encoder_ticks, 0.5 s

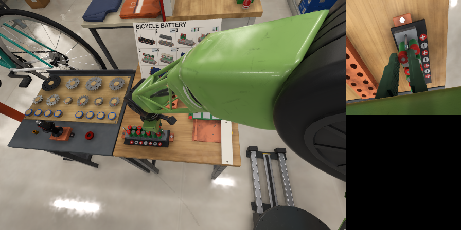R joints -9 41 95 0 44 -31, 894 129 86, 0 0 -100, -64 77 0, 17. Torso joints 560. Camera 595 225 727, 41 -25 -88, -69 -71 -12
1947,2519,3126,2044,2546,1698,17,560

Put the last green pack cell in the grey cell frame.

1947,2525,3130,2044,2536,1698,10,560
